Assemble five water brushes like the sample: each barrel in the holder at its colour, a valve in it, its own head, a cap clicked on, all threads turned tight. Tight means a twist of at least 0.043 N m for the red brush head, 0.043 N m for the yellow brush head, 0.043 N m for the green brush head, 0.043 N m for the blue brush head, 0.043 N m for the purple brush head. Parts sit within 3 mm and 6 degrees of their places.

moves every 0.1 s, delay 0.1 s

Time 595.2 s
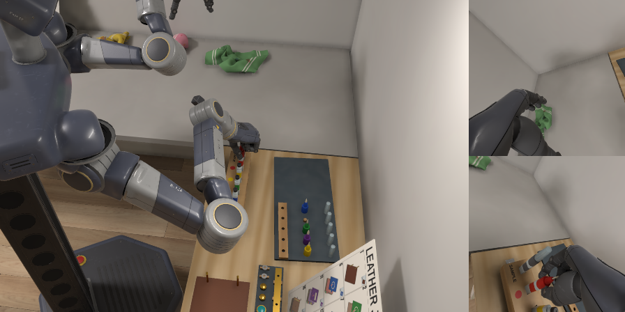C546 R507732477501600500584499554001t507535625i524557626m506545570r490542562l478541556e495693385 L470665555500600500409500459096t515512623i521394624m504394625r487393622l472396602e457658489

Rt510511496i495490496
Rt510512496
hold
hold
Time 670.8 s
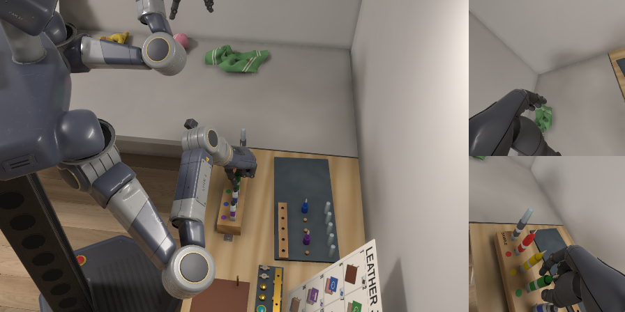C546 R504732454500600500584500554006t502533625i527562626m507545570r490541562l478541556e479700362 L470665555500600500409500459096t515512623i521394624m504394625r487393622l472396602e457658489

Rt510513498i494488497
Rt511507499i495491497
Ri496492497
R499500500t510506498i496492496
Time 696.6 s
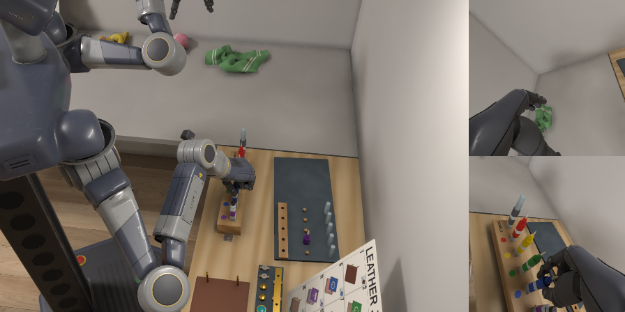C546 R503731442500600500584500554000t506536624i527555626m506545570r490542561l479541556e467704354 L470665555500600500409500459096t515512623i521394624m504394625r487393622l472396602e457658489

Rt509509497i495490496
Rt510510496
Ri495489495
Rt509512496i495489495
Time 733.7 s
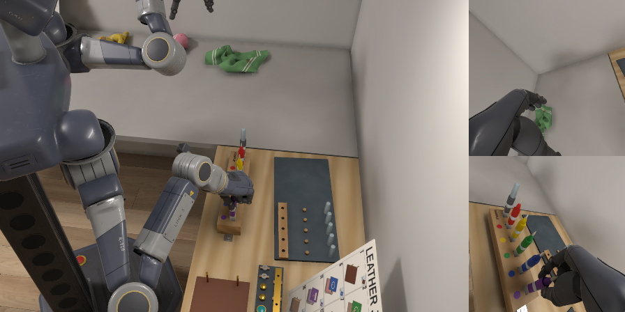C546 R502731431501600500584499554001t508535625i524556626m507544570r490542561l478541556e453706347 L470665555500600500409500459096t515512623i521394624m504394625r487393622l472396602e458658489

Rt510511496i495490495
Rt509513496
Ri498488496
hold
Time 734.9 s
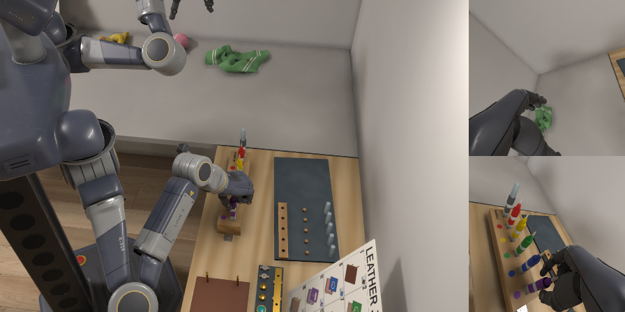C546 R502732431501600500584499554008t506530625i525562625m507544570r490542561l478541556e453706347 L470665555500600500409500459096t515512623i521394624m504394625r487393622l472396602e458658489

Rt507511498i496489497
Rt510512498i494487496
Rt511507499i495491497
Ri495491497
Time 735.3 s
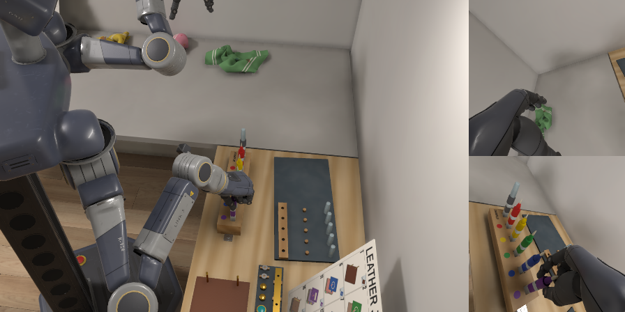C546 R502732431501600500584499554000t505538624i527555625m507544570r490542561l478541556e453706347 L470665555500600500409500459096t515512623i521394624m504394625r487393622l472396602e458658489

Rt510507498i495491496
Rt510508497i495491496
Rt510510497i495491496
Rt510511496i495490495
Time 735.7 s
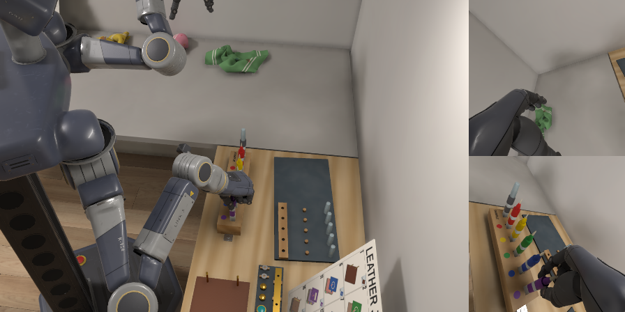C546 R502732431501600500584499554001t509534625i524556626m507544570r490542561l478541556e453706347 L470665555500600500409500459096t515512623i521394624m504394625r487393622l472396602e457658489

Rt509512496i495489495
hold
Rt507514496i499488496
Rt502499499i499502500
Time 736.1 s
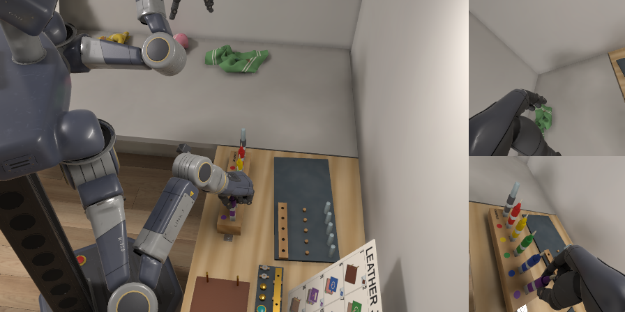C546 R502732431501600500584499554004t515532625i517558625m507544570r490542561l478541556e453706347 L470665555500600500409500459096t515512623i521394624m504394625r487393622l472396602e457658489

Rt501496499i499505500
Ri499506500
Rt497497500i503504500
Rt491500500i509501500
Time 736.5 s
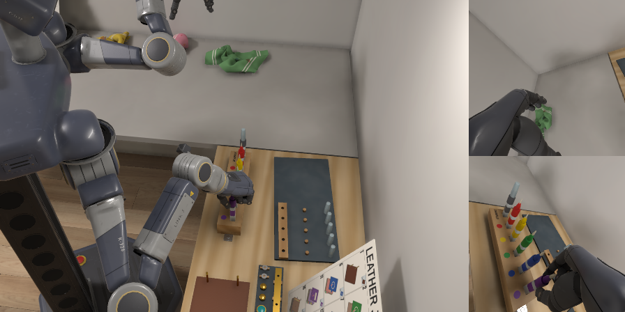C546 R502732431501600500584499554008t517529624i515561625m507544570r490542561l478541556e453706347 L470665555500600500409500459096t515512623i521394624m504394625r487393622l472396602e457658489

Rt487504500i513496500
Rt488506500i511494500
Rt495508500i504492499
Rt503510499i497490498
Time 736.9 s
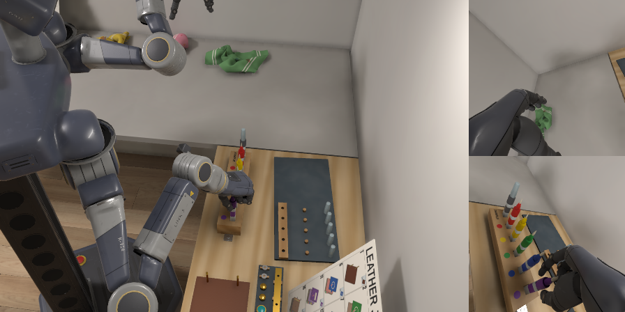C546 R502732431501600500584499554007t505531624i528561625m507544570r490542561l478541556e453706347 L470665555500600500409500459096t515512623i521394624m504394625r487393622l472396602e458658489

Rt509513499i493487497
Rt511508499i494491497
hold
Rt510507498
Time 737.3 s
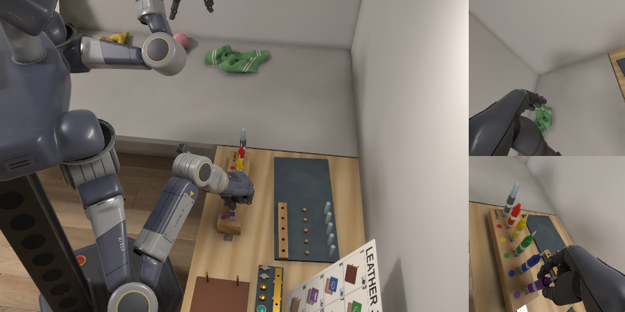C546 R502732431501600500584499554000t506537625i526555625m507544570r490542561l478541556e453706347 L470665555500600500409500459096t515512623i521394624m504394625r487393622l472396602e457658489

Rt510509497i496491496
Rt510510497i496491496
Rt510510497i495490496
Rt510511496
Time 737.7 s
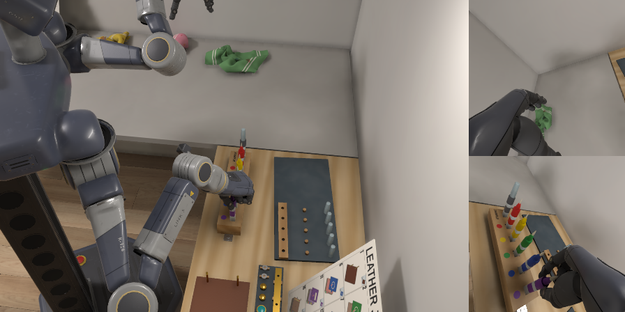C546 R502732431501600500584499554002t510534625i523557625m507544570r490542561l478541556e453706347 L470665555500600500409500459096t515512623i521394624m504394625r487393622l472396602e457658489

Rt509512496i496489496
hold
Rt503500500i497501500
Rt501497500i499504500
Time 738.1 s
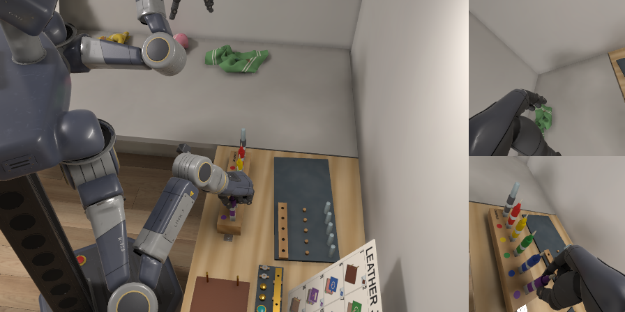C546 R502732431501600500584499554004t516532625i516558625m507544570r490542561l478541556e453706347 L470665555500600500409500459096t515512623i521394624m504394625r487393622l472396602e457658489

Rt501495500i500506500
Rt498497500i501504500
Rt493499500i506502500
Rt488503500i511498500
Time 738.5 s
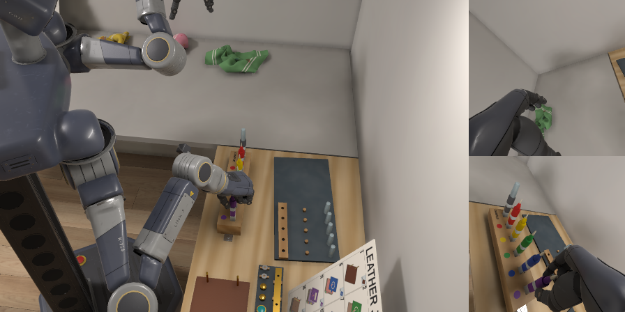C546 R502732431501600500584499554011t517528625i516563625m507544570r490542561l478541556e453706347 L470665555500600500409500459096t515512623i521394624m504394625r487393622l472396602e457658489

Rt487506500i512495500
Rt492507499i507493499
Rt500509499i500491499
Rt508512498i495488497
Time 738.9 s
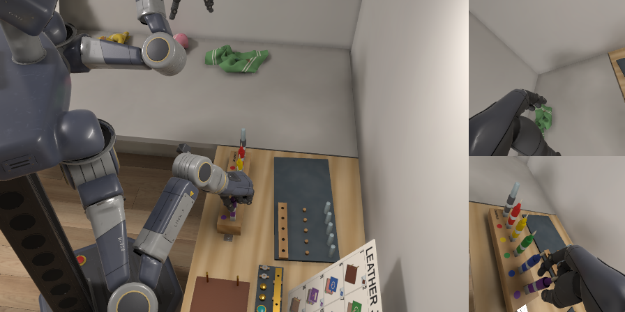C546 R502732431501600500584499554004t503533625i529559625m507544570r490542561l478541556e453706347 L470665555500600500409500459096t515512623i521394624m504394625r487393622l472396602e458658489

Rt510512498i494488496
Rt510507499i495491497
Rt510507499
Rt510507498i495491496
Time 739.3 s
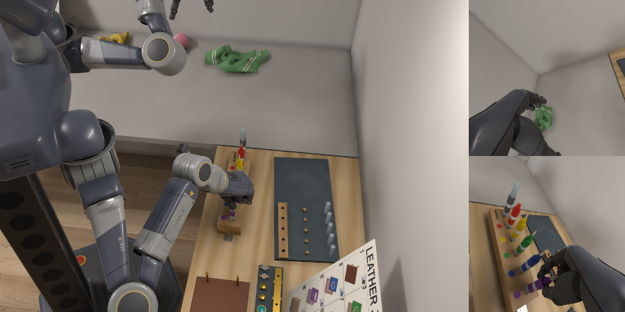C546 R502732431501600500584499554000t506537624i526555625m507544570r490542561l478541556e453706347 L470665555500600500409500459096t515512623i521394624m504394625r487393622l472396602e458658489

Rt510508497
Rt510510496i495490495
Rt510511496i495490495
Rt510512496
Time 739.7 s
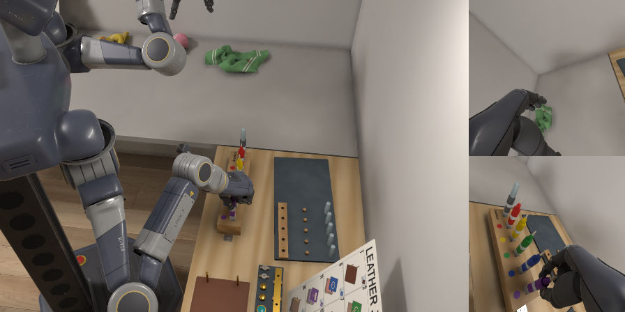C546 R502732431501600500584499554002t510533625i522557626m507544570r490542561l478541556e453706347 L470665555500600500409500459096t515512623i521394624m504394625r487393622l472396602e457658489

Rt509513496i498489496
hold
Rt501498500i498503501
Rt501495500i499506500
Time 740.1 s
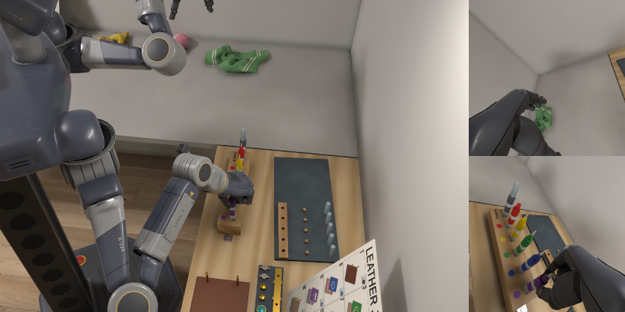C546 R502732431501600500584499554003t517533625i517558625m507544570r490542561l478541556e453706347 L470665555500600500409500459096t515512623i521394624m504394625r487393622l472396602e457658489

R499500501t499495500
Rt495497500i504504500
Rt489501500i509500500
Rt487505500i513496500
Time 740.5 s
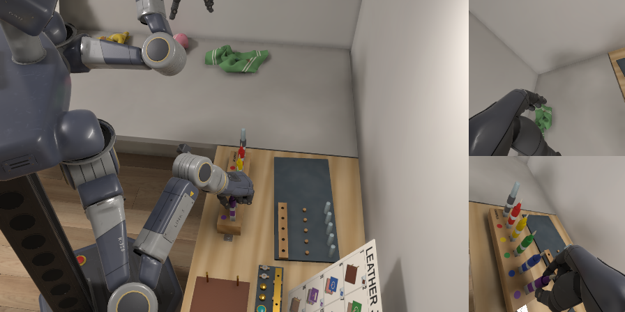C546 R502732431501600500584499555011t516528625i516564625m507544570r490542561l478541556e453706347 L470665555500600500409500459096t515512623i521394624m504394625r487393622l472396602e458658489

Rt490507500i510493500
Rt497508499i503492499
Rt505511499i496489498
Rt509512498i493487496
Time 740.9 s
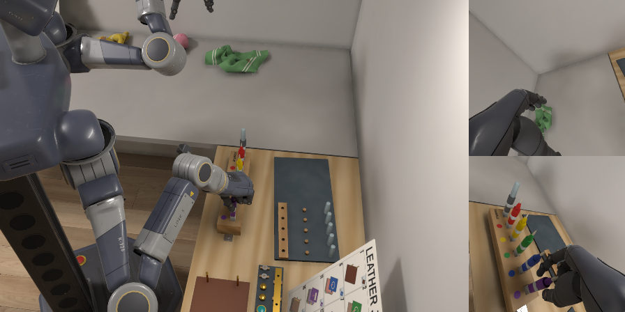C546 R502732431501600500584499554002t503534625i529558625m507544570r490542561l478541556e453706347 L470665555500600500409500459096t515512623i521394624m504394625r487393622l472396602e458658489

Rt511507499i495491497
hold
Rt510507498i495492496
Rt510509497i495491496
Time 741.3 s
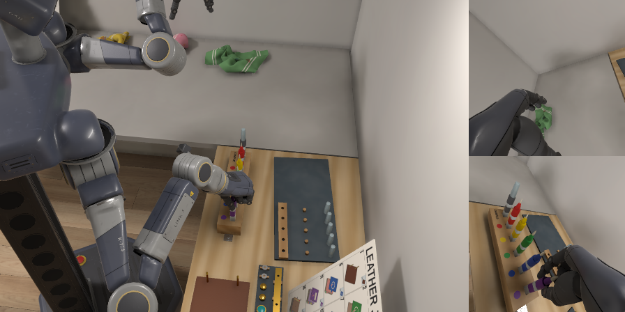C546 R502732431501600500584499554000t507535625i526555625m507544570r490542561l478541556e453706347 L470665555500600500409500459096t515512623i521394624m504394625r487393622l472396602e458658489

Rt510510497i495491496
Rt510511496i496490496
Ri496489496
Rt508513496i496489496
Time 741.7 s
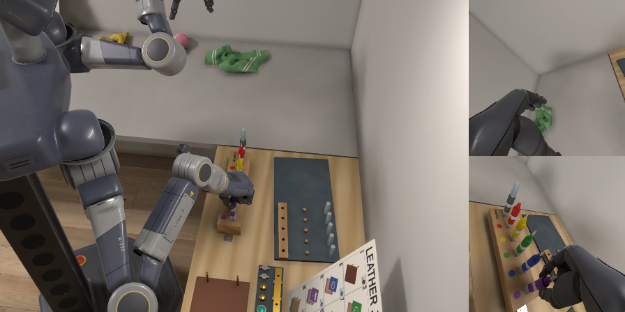C546 R502732431501600500584499554003t511533625i522558626m507544570r490542561l478541556e453706347 L470665555500600500409500459096t515512623i521394624m504394625r487393622l472396602e457658489

Rt507514496
Rt502500500i498501500
Rt500497500i499504500
Rt500495500i500505500
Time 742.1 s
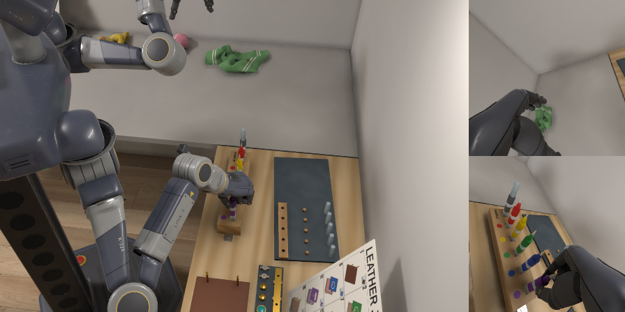C546 R502732431501600500584499554005t518532625i516559626m507544570r490542561l478541556e452706347 L470665555500600500409500459096t515512623i521394624m504394625r487393622l472396602e457658489

Rt497497499i502504499
Rt492499500i508501500
Rt487504500i511497500
Rt487506500i511494500
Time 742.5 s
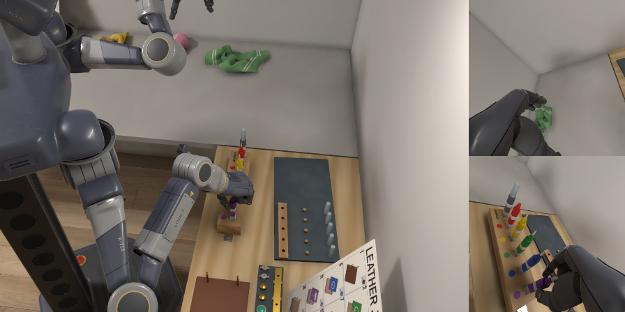C546 R502732431501600500584499554011t514528625i518564625m507544570r490542561l478541556e453706347 L470665555500600500409500459096t515512623i521394624m504394625r487393622l472396602e457658489

Rt494508499i506493499
Rt502510499i499491498
Rt509512498i495488497
Rt510511498i494488497
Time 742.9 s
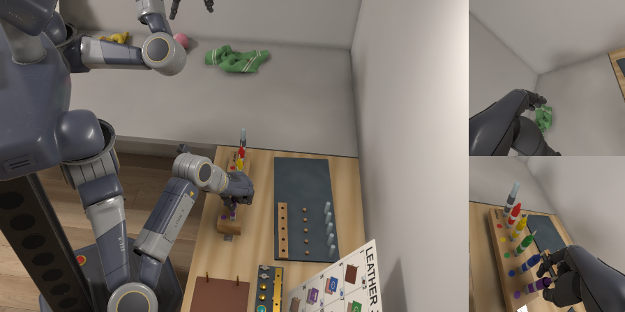C546 R502732431501600500584499554000t504536624i528556625m507544570r490542561l478541556e453706347 L470665555500600500409500459096t515512623i521394624m504394625r487393622l472396602e458658489

Rt510507499i495491497
Rt510506499
Rt511507498i495491496
Rt511509497i495491496
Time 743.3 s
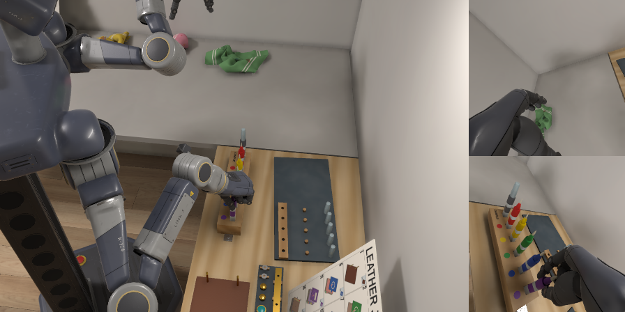C546 R502732431501600500584499554000t507536625i526555625m507544570r490542561l478541556e453706347 L470665555500600500409500459096t515512623i521394624m504394625r487393622l472396602e457658489

Rt511510496i494491495
Rt510511496
Rt509513496i496489496
Ri498489496
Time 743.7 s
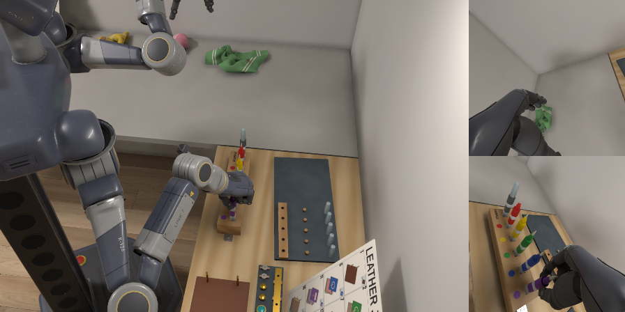C546 R502732431501600500584499554004t513532625i520558625m507544570r490542561l478541556e453706347 L470665555500600500409500459096t515512623i521394624m504394625r487393622l472396602e457658489

Rt506514496
Rt502498500i498503500
Rt501495500i498506500
Rt499495500i500505500
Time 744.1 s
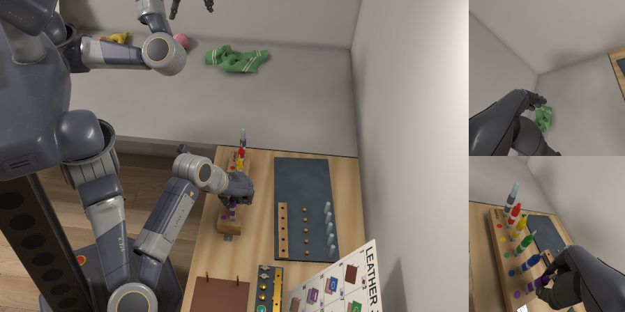C546 R502732431501600500584499554005t517532625i516559625m507544570r490542561l478541556e452706347 L470665555500600500409500459096t515512623i521394624m504394625r487393622l472396602e457658489

Rt494498500i505503500
Rt489502500i511499500
Rt486506500i512495500
Rt491507500i509493500
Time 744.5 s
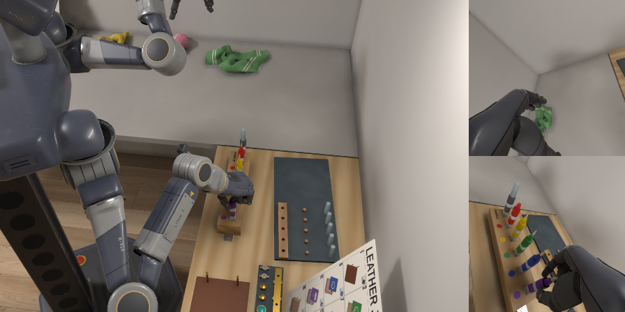C546 R502732431501600500584499554011t512528625i521564625m507544570r490542561l478541556e453706347 L470665555500600500409500459096t515512623i521394624m504394625r487393622l472396602e458658489

Rt499509499i502492499
Rt507511498i496489497
Rt510512498i493487496
Rt510507499i494491497
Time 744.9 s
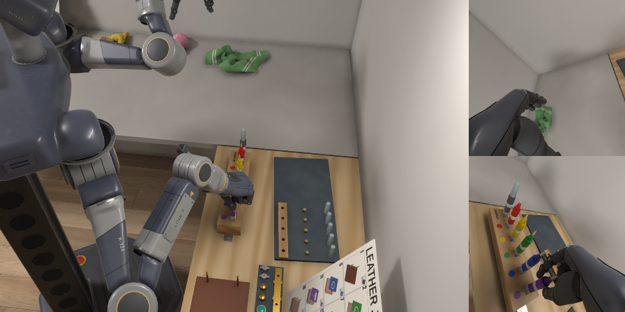C546 R502732431501600500584499554000t505537624i528555625m507544570r490542561l478541556e453706347 L470665555500600500409500459096t515512623i521394624m504394625r487393622l472396602e458658489

hold
Rt510507498
R498500500t510509497i495491496
Rt510510496
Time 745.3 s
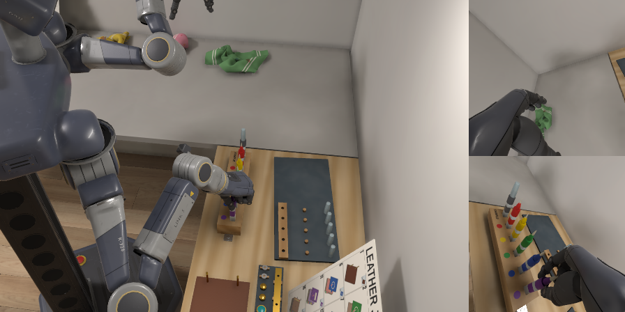C546 R502732431501600500584499554000t508535625i525556626m507544570r490542561l478541556e453706347 L470665555500600500409500459096t515512623i521394624m504394625r487393622l472396602e458658489

Rt510511496i495490495
Rt509512496i496489495
Rt508513496
Rt507513496i499488496
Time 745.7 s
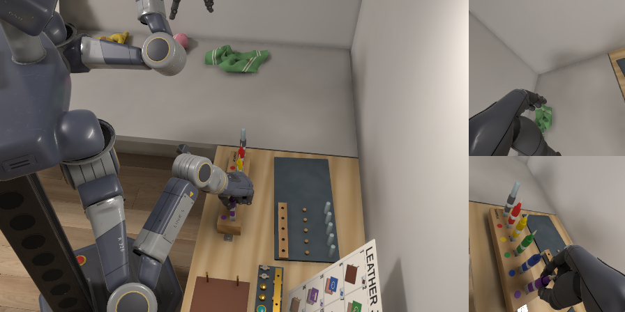C546 R502732431501600500584499554004t514532625i519558625m507544570r490542561l478541556e452706347 L470665555500600500409500459096t515512623i521394624m504394625r487393622l472396602e457658489

R499499501t502499499i499502500
Rt501496499i499505500
Rt500496500i499505500
Rt496497500i503504500
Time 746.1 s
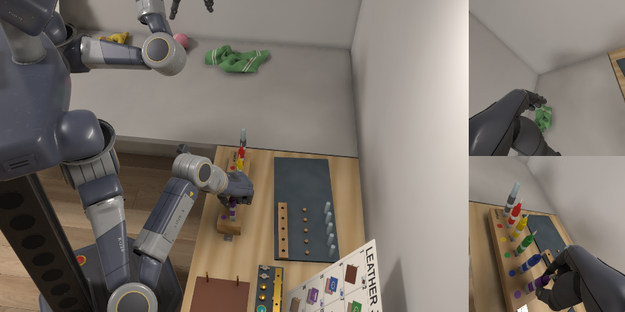C546 R502732431501600500584499554007t517530624i516561625m507544570r490542561l478541556e452706347 L470665555500600500409500459096t515512623i521394624m504394625r487393622l472396602e457658489

Rt491500500i509500500
R499500500t487504500i513496500
Rt488506500i511494500
Rt495508500i504493500
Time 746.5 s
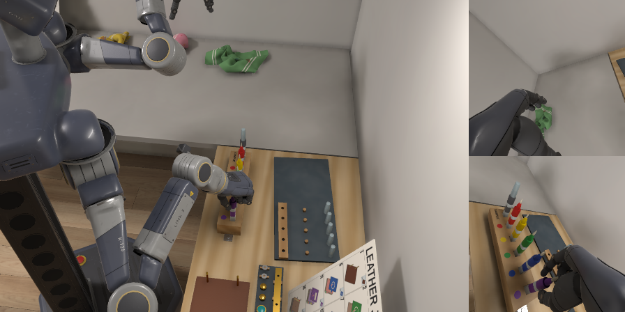C546 R502732431501600500584499554010t509529624i524563625m507544570r490542561l478541556e452706347 L470665555500600500409500459096t515512623i521394624m504394625r487393622l472396602e458658489

Rt504510499i497490498
Rt509513498i493487496
Rt511508499i494490497
Ri495492497
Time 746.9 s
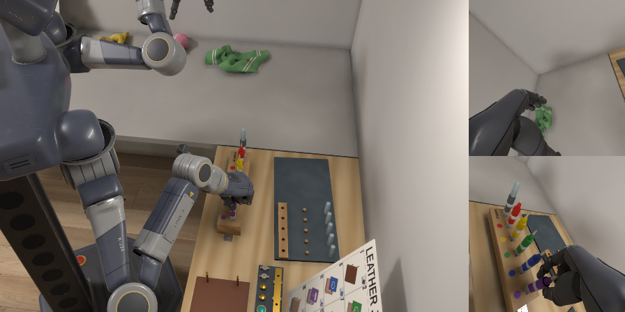C546 R502732431501600500584499554000t505537624i527555625m507544570r490542561l478541556e452706347 L470665555500600500409500459096t515512623i521394624m504394625r487393622l472396602e458658489

Rt510507498
Rt510509498i496491496
Rt510510497i496490496
Rt510511496i496490495
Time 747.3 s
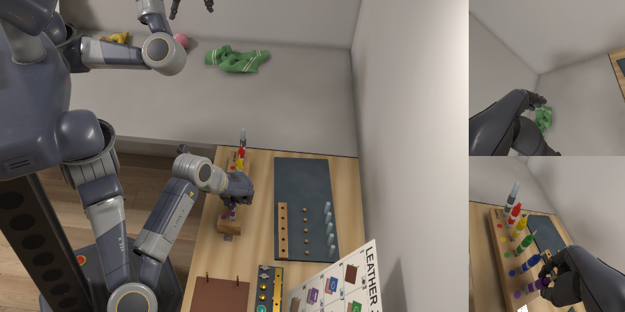C546 R502732431501600500584499554001t509534625i524557626m507544570r490542561l478541556e452706347 L470665555500600500409500459096t515512623i521394624m504394625r487393622l472396602e457658489

Ri496489495
Rt509512495i497489495
Rt508513496i498488496
Rt503500500i497501500
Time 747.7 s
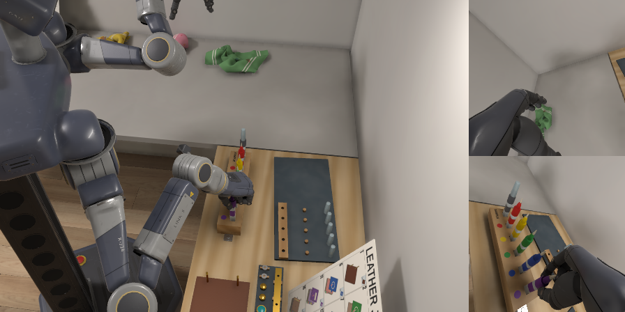C546 R502732431501600500584499554004t514532625i518558625m507544570r490542561l478541556e452706347 L470665555500600500409500459096t515512623i521394624m504394625r487393622l472396602e457658489

Rt502497500i498504500
Rt501496500i499505500
Rt499497500i502504500
Rt493499500i507502500
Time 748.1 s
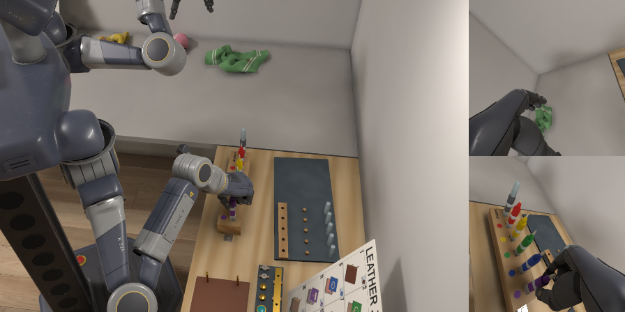C546 R502732431501600500584499554009t517529625i515562625m507544570r490542561l478541556e452706347 L470665555500600500409500459096t515512623i521394624m504394625r487393622l472396602e457658489

Rt488502500i511498500
Rt487506500i512495500
Rt492507500i507493500
Rt500509499i500491498
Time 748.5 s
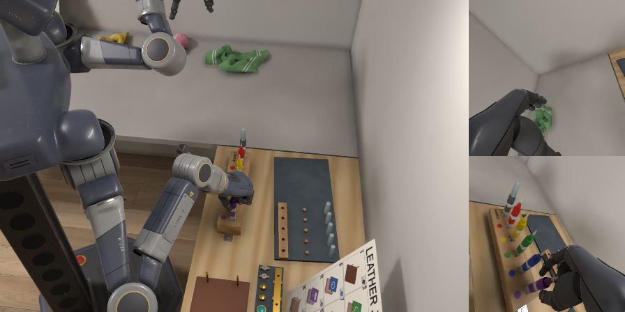C546 R502732431501600500584499554008t506530625i526562626m507544570r490542561l478541556e452706347 L470665555500600500409500459096t515512623i521394624m504394625r487393622l472396602e458658489

Rt507512498i494488497
Rt510512498i494488496
Rt511507499i495491497
hold
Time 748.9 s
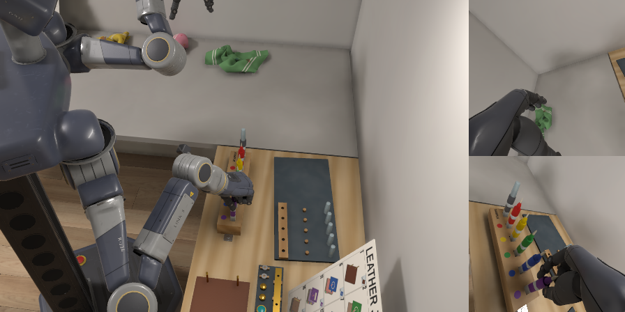C546 R502732431501600500584499554000t505537624i527555625m507544570r490542561l478541556e452706347 L470665555500600500409500459096t515512623i521394624m504394625r487393622l472396602e458658489

Rt511508498i495491496
Rt510509497i495491496
Rt510510496i494491495
Rt510511496
